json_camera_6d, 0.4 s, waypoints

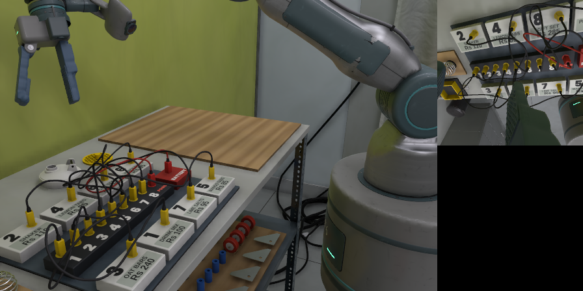R -276 -90 742, 24 97 2, 80 -21 57, 70. Base. Camera 1283, 0 -93 -36
{"arm": {"position": [-0.276, -0.090, 0.742], "rotation": [-0.553, 0.122, 0.824, 0.797, -0.210, 0.566], "gripper": 0.070}, "base": [0.000, 0.000, 0.000]}

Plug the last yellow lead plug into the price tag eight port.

{"done": true}
